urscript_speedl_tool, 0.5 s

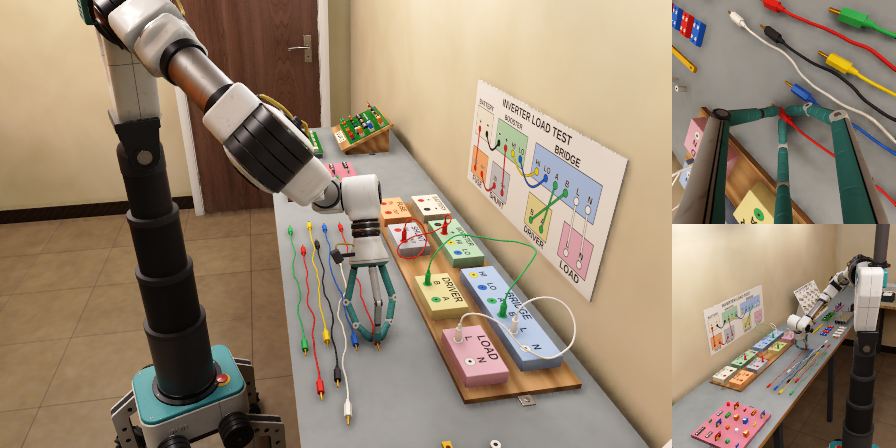R 68 692 807, 7 86 -51, -13 51 85, 11, tips 0 -14 198, 10 3 198, -10 4 198. Base. Camera 703, -1 47 88, 100 2 0

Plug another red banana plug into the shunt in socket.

speedl(in_tool([0.001, -0.018, -0.027, 0.00, 0.00, 0.00]), a=5)
rq_move(243)
set_thumb([0.000, 0.000, 0.000])
set_index([-0.005, -0.003, -0.003])
set_middle([0.005, -0.003, -0.003])
set_base([0.000, 0.000, 0.000])
